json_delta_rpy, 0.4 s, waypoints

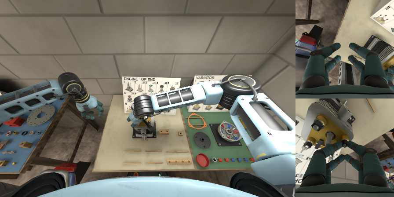R 380 67 1022, 24 23 -94, -68 73 0, 8, tips 18 -12 130, 19 13 131, -19 6 129, -19 -6 128. L 398 287 1051, -1 0 -100, 43 -90 0, 19, tips 19 18 131, 19 -17 131, -19 -17 131, -19 17 131. Base. Head 0 52. Camera 129 3 1527, 62 0 -79, 0 -100 0

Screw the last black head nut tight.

{"right": {"position": {"x": -11.7, "y": 4.5, "z": 0.6}, "rotation": {"roll": 0.4, "pitch": -0.2, "yaw": 48.1}, "grip": 0.14, "thumb": {"thumb_x": 0.0, "thumb_y": -3.0, "thumb_z": 0.0}, "index": {"index_x": 0.0, "index_y": 3.0, "index_z": 0.0}, "middle": {"middle_x": 0.0, "middle_y": 3.0, "middle_z": 0.0}, "ring": {"ring_x": 0.0, "ring_y": -3.0, "ring_z": 0.0}}, "left": {"position": {"x": -0.2, "y": -0.7, "z": 0.1}, "grip": 0.18, "thumb": {"thumb_x": -0.1, "thumb_y": 0.7, "thumb_z": 0.1}, "index": {"index_x": 0.0, "index_y": -0.4, "index_z": 0.0}, "middle": {"middle_x": 0.0, "middle_y": -0.3, "middle_z": 0.1}, "ring": {"ring_x": 0.0, "ring_y": 0.3, "ring_z": 0.1}}, "base": {"forward": 0.2, "left": 0.0, "turn_left": 0.0}}
